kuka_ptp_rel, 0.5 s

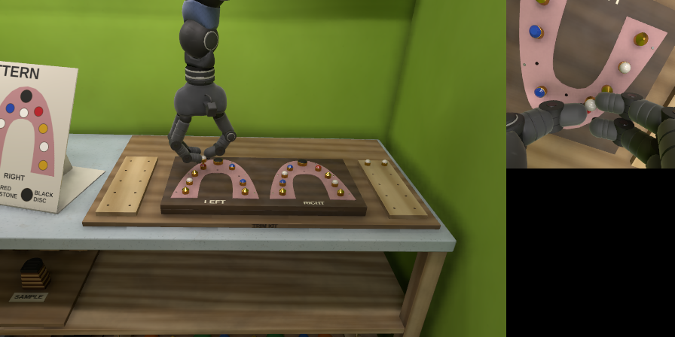R joints 80 20 -112 91 -65 -10 28, 726 -32 74, 1 0 -100, -68 74 0, 5, tips 0 -16 159, 15 14 161, -15 10 159. Torso joints 939. Base. Camera 10 -442 484, 82 33 -47, 39 -92 4

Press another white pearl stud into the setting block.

PTP_REL {A1 0.94, A2 4.39, A3 -3.08, A4 -0.84, A5 3.25, A6 1.41, A7 -19.83}
GRIP(0.0)
